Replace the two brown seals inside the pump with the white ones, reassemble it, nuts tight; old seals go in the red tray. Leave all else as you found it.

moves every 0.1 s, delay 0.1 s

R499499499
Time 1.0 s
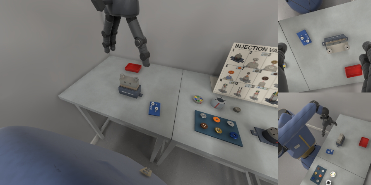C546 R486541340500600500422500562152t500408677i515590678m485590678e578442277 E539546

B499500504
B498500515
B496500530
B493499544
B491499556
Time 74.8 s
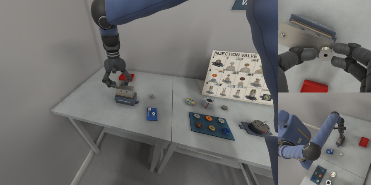C541 R466591373499600500400499502027t500474658i515524660m485524660e570474344 E503540

R498499498500549500500
R498499498500549500500
R498499498500548500500e501514509
R499499499500548499500
R498499498500536500500
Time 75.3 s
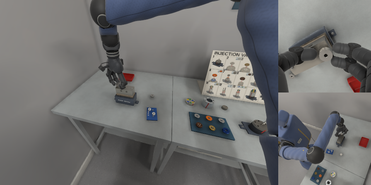C541 R466590372500600500447500585027t500474658i515524660m485524660e571482349 E503540

R498500499500517500500
R499499499
hold
Rt500503500
R499499499500499500500t500507500i500496500m500495500e498495497
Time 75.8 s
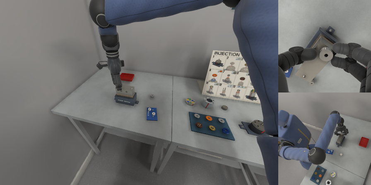C541 R466591372500600500468500595026t500475658i515524660m485524660e571484351 E503540

R499499499500497500500e497490494
R499498499500493500500i500496500e496485491
R499499499500489500500t500498500i500496500m500496500e497486492
R499499500500480500500t500503498i500497499m500496499
R500499500500470500500t500512492i500490495m500489494
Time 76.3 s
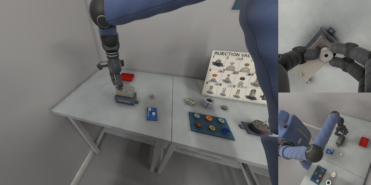C541 R466591373500600500452500588017t500479658i515519660m485519660e570477347 E503540

R500499499500461500500t500520487i500485491m500485491e498490493
R500498499500456500500t500520487i500484491m500484491
R499497499500453500500t500519490i500485493m500485493e496487491
R499497500500454500500t500517491i500486494m500486494
R498497500501456500500t500515492i500488495m500487494e497494496
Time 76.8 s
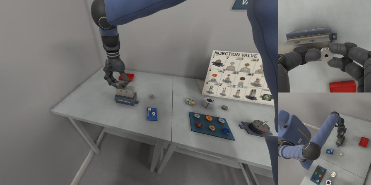C541 R467591373500600500404500527012t500482657i515517659m485517659e568471342 E503540

R498498500500454500500t500513492i500489495m500489494
R498498500500451500500t500511494i500491496m500491496
R498498499501449499500t500509496i500493497m500493497e493487490
R498498499501449499500t500508496i500494497m500494497
R498498499500449500500t500507497i500495498e491486489
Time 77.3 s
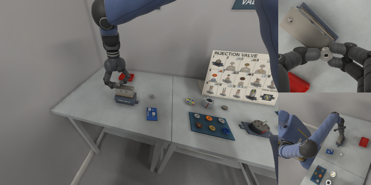C541 R466590373500600500418500442013t500481658i515517659m485517659e566466338 E503540

R498499499500448500500t500507496i500496498m500495497
R498499499500449500500m500495498e489485488
R498498499500449500500
R498499499501449500500t500508496i500495497m500494497
R498499499501449500500i500494497e488486487
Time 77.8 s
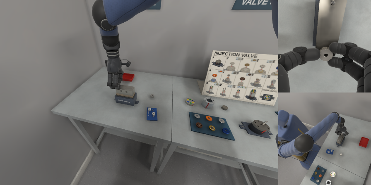C541 R466591374500600499490499400014t500481658i515518659m485517660e562459333 E503540

R498498498500449500500
R498498498500449500500t500509496
R498499498501448500500e486487485
R498498498501448500500
R499498498501447500500e483486484
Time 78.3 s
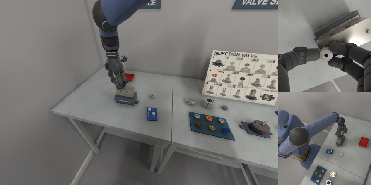C541 R465590373500600500581500441013t500481658i515518659m485517659e553449323 E503540

R499499498500446500500
R499498498500447500500
R499499498500447500500t500507496e482489483
R500499498501446500500
R500498498501446500500
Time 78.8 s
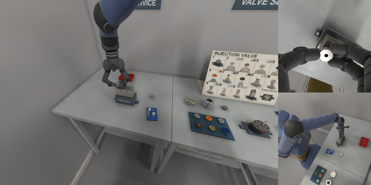C541 R465591373500600500597500526013t500481658i515518659m485517659e546444316 E503540

R500499498500447500500e481491484
R500498499500447500500
R500498499500446500500
R500499499500446500500t500508496m500493497
R500498499500446500500e476494483
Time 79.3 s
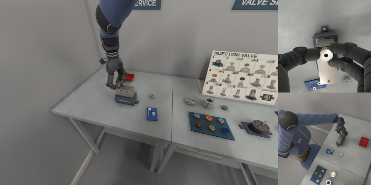C541 R466591373500600500531500595013t500481658i515518659m485517659e536438306 E503540

R499498499500449500500
R499498499501466500500
hold
R499499499500498500500
hold
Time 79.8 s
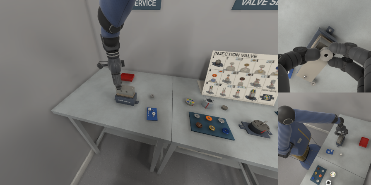C541 R466591373500600500472500596013t500481658i515518659m485517660e527436299 E503540

Rt500505498i500496499m500496498
R498499499500502500500t500502499i500498499m500498499e503503505
R498499499500504500500t500499500i500501500m500501500e509504510
R498499499500511500500t500498500i500502500m500502500e520507519
R498499499500520500500t500497500i500503500m500503500e532512530
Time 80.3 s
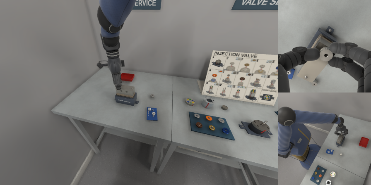C541 R466591373500600500479500598017t500479658i515519660m485519660e532437302 E503540

R498499499500534500500t500496500i500504500m500504500e541519539
R499499499500546499500
R499499499500552499500
R497499499500552500500m500502500
R497499499500552500500t500499500i500501500
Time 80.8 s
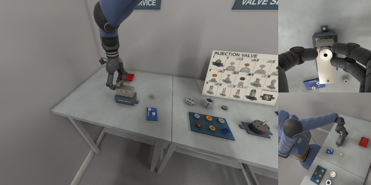C541 R466591372500600500556500583024t500476658i515523660m485523660e548444317 E503540

R499499500500553500500
R499500500500553500500
R499500500500553500500
R498499500500552500500e510516517
R499499500500552500500
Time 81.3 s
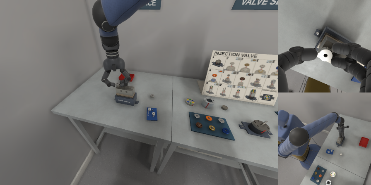C541 R465590373500600500600500501026t500475658i515523660m485524660e556453326 E503540

R499499500500552500500
R500499500500553500500e509517517
R500499500500552500500
R499499499500552500500e508516514
R500500499499551500500
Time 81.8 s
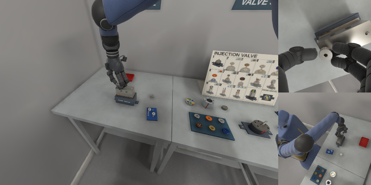C541 R466590373499600500557501418026t500475658i515523660m485524660e563461334 E503540

R500499500499550500500
R500499500500550499500e506516513
R500499499500550499500
R499499498500550500500e505515512
R499499498500535500500
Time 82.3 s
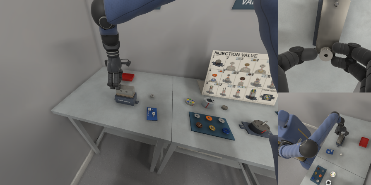C541 R466590374499600500469500405026t500475658i515523660m485524660e567469341 E503540

R499500499500515500500
R499499499
hold
R499499498500500499500
hold
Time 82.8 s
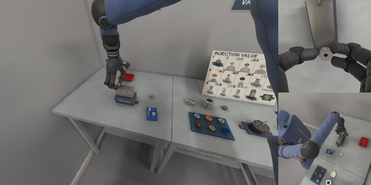C541 R466590373499600500457500410026t500475658i515523660m485524660e568470341 E503540

R499499499500499500500t500505500i500495500m500495500
R499499499500497500500
R499499499500495500500t500505500m500495500
R498499499500491500500t500499500i500501500m500499500
R498499499500485500500t500506496i500495497m500494497
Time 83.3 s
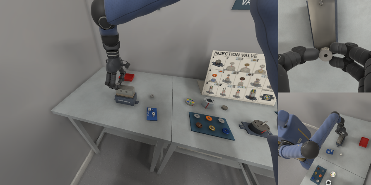C541 R466590373500600500464500407018t500479659i515519660m485519660e567470341 E503540

R498499499500475500500t500515491i500488494m500487493
R498499499500465500500t500523485i500481490m500482489e493489491
R498498499501456500500t500520488i500484492m500484491
R498498498501451500500i500484493m500485493
R498498498500450500500t500517491i500485494m500487495
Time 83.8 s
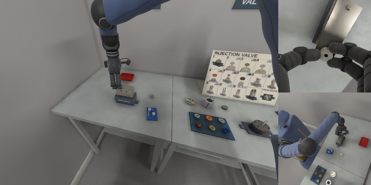C541 R466590373500600500521500402012t500482657i515517658m485515658e565465338 E503540

R499498498500450500500t500516491i500487494m500489495e489485488
R498498498501449500500t500514493i500489495m500491496
R499499498501448500500t500511494i500490496m500492496
R499499498500447500500t500508496i500493497m500495498e489486486
R499499498500447500500t500507497i500494498m500496499
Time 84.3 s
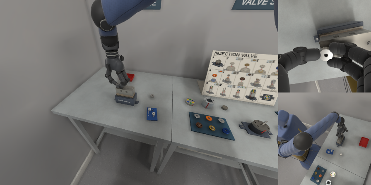C541 R465590373500600499595500468012t500481658i515517659m485516659e558455329 E503540

R499499498501447500500t500506497i500495498m500497499
R499499498500447500500e488486485
R499499498500448500500t500505497
R499499498500448500500
R500499498500447500500e486488484
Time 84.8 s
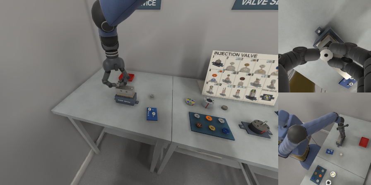C541 R465590373500600500585500552013t500481658i515518659m485517660e552449322 E503540

R500499499500447500500t500506497i500494497
R499498499500447500500t500507497i500493497m500495498
R500498499500448500500e483489484
R500497499500448500500t500508496
R499497499500457500500
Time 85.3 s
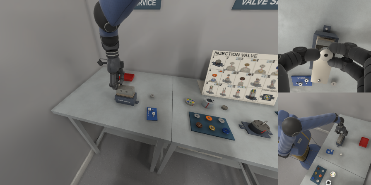C541 R466590372500600500495500600013t500481658i515517659m485517660e542441311 E503540

R499498499500477500500t500507497
hold
Rt500505498i500494497m500496498
Rt500504499i500495498m500497499
R499495499500501500500t500505498i500495497
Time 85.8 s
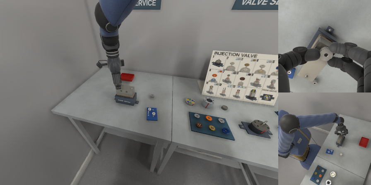C541 R466590372500600500475500597014t500481658i515517660m485517660e540440309 E503540

R498488499500503500500
R495484501500509500500t500504498i500495498
R490487503500520500500
R484495506500530500500
R478504509500538500500t500505497i500495497
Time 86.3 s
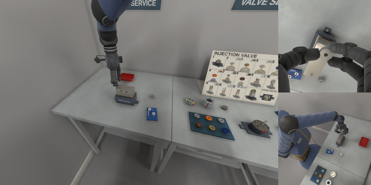C541 R463585374500600500502500600014t500480658i515518660m485517660e542440311 E503540

R475510511500543500500t500506497i500494497m500496498e490522527
R475514511500544500500
R476515509501544500500t500507497i500493497m500495498
R476516509501544500500
R477517509501544500500
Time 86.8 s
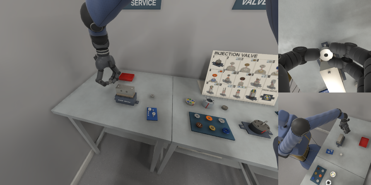C541 R450592380500600500573500568013t500481658i515517659m485517660e537453325 E503540

R478518509500544500500
R478519509500544500500
R478519509501544500500
R480521508501544500500e488532524
R482522507501543500500
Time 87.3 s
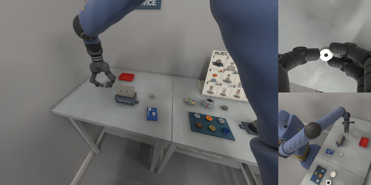C541 R439603385500600499600500493013t500481658i515517659m485517660e532470339 E503540

R485524505501539500500
R490527503501531500500t500506497i500494497m500496498
R495526502500520500500
R498522500500510500500
R499515499t500505498m500497499
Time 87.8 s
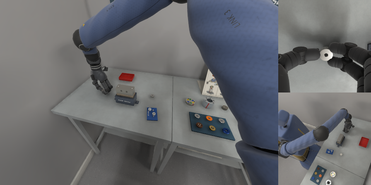C541 R434617387500600499585499447013t500481658i515517659m485517660e529484348 E503540

R499509499t500504498i500495498m500498499
R500505498
hold
R500500499
Rt500507497i500494497m500496498
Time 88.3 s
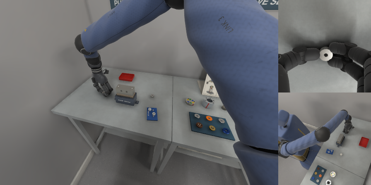C541 R434619387500600500585500447014t500480658i515517659m485517660e529486349 E503540

Rt500508496i500493497m500495498
Rt500504498i500496498m500497499
Rt500501500i500499500m500499500
Rt500498500i500501500m500502500
Rt500497500i500503500m500503500
Rt500496500i500504500m500504500
Rt500493500i500508500m500509500
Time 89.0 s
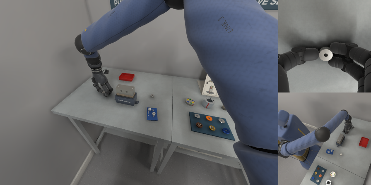C541 R434620387500600500585499447019t500477658i515520659m485519660e529486349 E503540

Rt500485502i500515501m500516501
Rt500488502
Rt500492501
Rt500495501
Rm500501500
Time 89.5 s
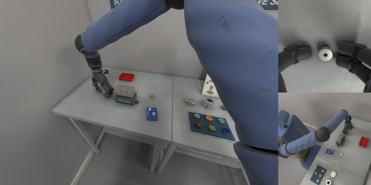C541 R434619387500600500585500447047t500464659i515534660m485534660e529486349 E503540

Rt500497500
R500495499
R499488499t500499499
R499477499500501500500t500501499
R500465498500504500500t500502500e504482490
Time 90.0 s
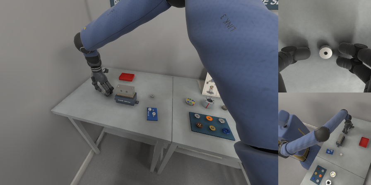C541 R434615387500600499585500447050t500462659i515535660m485535660e529483348 E503540

R504457498501509500500e509478488
R510454495500515500500t500501500e516480490
R518457492500522500500e525484493
R527463488500529500500e534488497
R536471485499535500500e543493501
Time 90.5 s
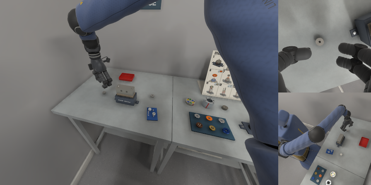C541 R442593384500600501563501422048t500464659i515535660m485535660e541472343 E503540

R543480482499540500500e550499504
R547488480499542500500e553503504
R549492479499540500500
R547495479499534499500
R541498482499527499500
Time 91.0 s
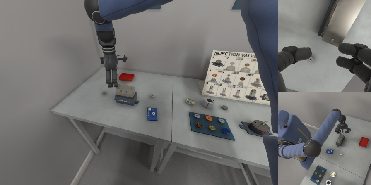C541 R466586374499600501497501400048t500464659i515535660m485535660e569473343 E503540

R531500485499520499500
R521503490499513499500
R512504494499508499500
hold
R500500498
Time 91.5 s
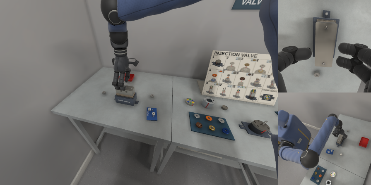C541 R476587370499600500474500403048t500464659i515535660m485535660e580475343 E503540

hold
hold
hold
R499508500e498504503
R499518500e498509507
R499529499e498516511
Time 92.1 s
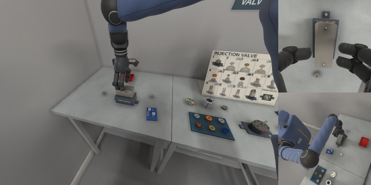C541 R477590370500600500474500403048t500464659i515535660m485535660e580476344 E503540

R499533499
R499529499
R499520499
R499509499
R499502499
